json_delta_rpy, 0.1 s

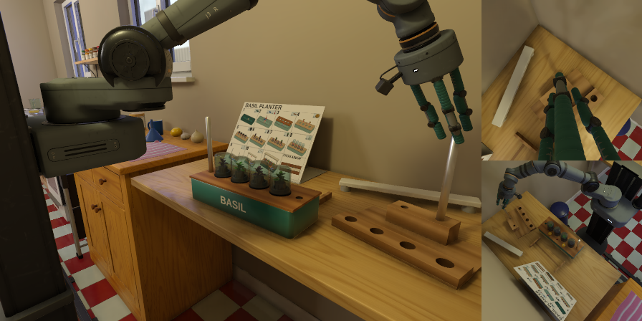R 607 -536 255, 39 -32 -86, -22 -94 25, 38. Base. Camera -111 -639 370, 66 69 -28, 72 -70 -2

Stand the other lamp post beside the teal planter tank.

{"arm": {"position": {"x": 0.0, "y": 0.0, "z": -0.6}}}
